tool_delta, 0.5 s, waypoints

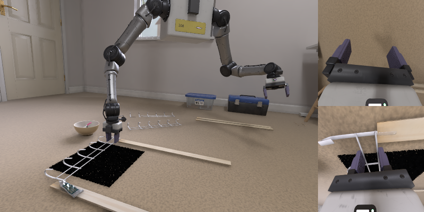R -244 387 895, 0 100 1, 97 0 -25, 36. L 695 100 978, -5 85 -52, -86 22 45, 94. Base. Camera 412, 1 20 98, 100 -5 0

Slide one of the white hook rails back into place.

R496534501500499510464 L499499500 B500500500
